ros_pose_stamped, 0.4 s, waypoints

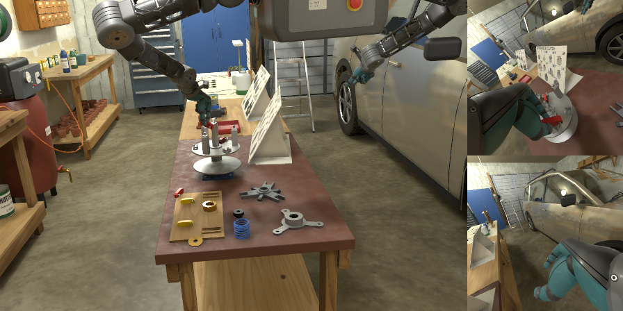R 503 -392 319, 57 35 -74, 53 -85 0, 26, tips 15 18 125, 15 76 126, 6 43 74, -10 41 66. L 373 280 268, -2 -5 -100, -83 55 -2, 2, tips 15 -33 124, 16 -55 125, 7 -45 62, -10 -42 56. Base. Camera -1190 549 704, 91 -21 -34, -25 -97 -6
right_pose: {position: {x: 0.5028, y: -0.3915, z: 0.3189}, orientation: {x: -0.898, y: -0.257, z: -0.343, w: 0.098}}
right_gripper: {position: 0.0261}
right_thumb: {thumb_x: 0.0153, thumb_y: 0.0183, thumb_z: 0.1247}
right_index: {index_x: 0.0151, index_y: 0.0757, index_z: 0.1257}
right_middle: {middle_x: 0.0063, middle_y: 0.0432, middle_z: 0.0738}
right_ring: {ring_x: -0.0100, ring_y: 0.0405, ring_z: 0.0657}
left_pose: {position: {x: 0.3732, y: 0.2799, z: 0.2679}, orientation: {x: 0.472, y: -0.881, z: 0.019, w: 0.019}}
left_gripper: {position: 0.0015}
left_thumb: {thumb_x: 0.0146, thumb_y: -0.0334, thumb_z: 0.1238}
left_index: {index_x: 0.0162, index_y: -0.0552, index_z: 0.1250}
left_middle: {middle_x: 0.0066, middle_y: -0.0447, middle_z: 0.0625}
left_ring: {ring_x: -0.0099, ring_y: -0.0422, ring_z: 0.0560}
base: {forward: 0.0000, left: 0.0000, turn_left: 0.000}

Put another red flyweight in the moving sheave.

right_pose: {position: {x: 0.5030, y: -0.3915, z: 0.3190}, orientation: {x: -0.898, y: -0.257, z: -0.343, w: 0.099}}
right_gripper: {position: 0.0260}
right_thumb: {thumb_x: 0.0153, thumb_y: 0.0176, thumb_z: 0.1246}
right_index: {index_x: 0.0150, index_y: 0.0759, index_z: 0.1256}
right_middle: {middle_x: 0.0063, middle_y: 0.0432, middle_z: 0.0732}
right_ring: {ring_x: -0.0100, ring_y: 0.0407, ring_z: 0.0657}
left_pose: {position: {x: 0.3967, y: 0.2431, z: 0.2346}, orientation: {x: 0.333, y: -0.943, z: 0.006, w: -0.005}}
left_gripper: {position: 0.0000}
left_thumb: {thumb_x: 0.0161, thumb_y: -0.0468, thumb_z: 0.1193}
left_index: {index_x: 0.0181, index_y: -0.0426, index_z: 0.1199}
left_middle: {middle_x: 0.0065, middle_y: -0.0447, middle_z: 0.0623}
left_ring: {ring_x: -0.0099, ring_y: -0.0422, ring_z: 0.0559}
base: {forward: -0.0001, left: 0.0000, turn_left: 0.000}
